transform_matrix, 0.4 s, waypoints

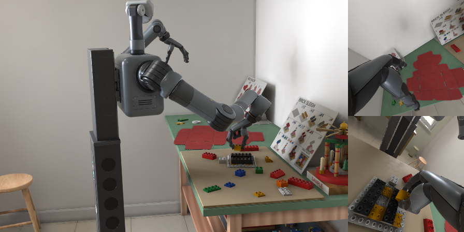R 497 -41 79, 0 1 -100, -86 51 1, 25, tips 19 25 124, 25 67 124, 6 65 124, -14 43 56. L 363 486 447, 0 0 -100, -100 0 0, 96, tips 17 13 122, 29 -106 123, 6 -107 125, -18 -107 121. Base. Camera -284 -1769 629, 26 94 -21, 96 -27 -3
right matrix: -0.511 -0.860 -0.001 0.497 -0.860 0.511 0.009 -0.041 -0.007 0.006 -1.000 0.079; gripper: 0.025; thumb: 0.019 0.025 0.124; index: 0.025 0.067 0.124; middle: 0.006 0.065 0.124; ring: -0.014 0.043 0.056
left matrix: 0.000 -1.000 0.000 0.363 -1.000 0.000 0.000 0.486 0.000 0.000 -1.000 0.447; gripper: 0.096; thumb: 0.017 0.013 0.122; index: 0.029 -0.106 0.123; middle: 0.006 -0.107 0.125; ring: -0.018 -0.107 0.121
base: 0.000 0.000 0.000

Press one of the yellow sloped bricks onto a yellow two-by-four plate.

right matrix: -0.371 -0.928 -0.004 0.491 -0.928 0.371 0.007 -0.013 -0.005 0.006 -1.000 0.072; gripper: 0.010; thumb: 0.023 0.065 0.106; index: 0.023 0.047 0.117; middle: 0.006 0.044 0.114; ring: -0.013 0.043 0.056
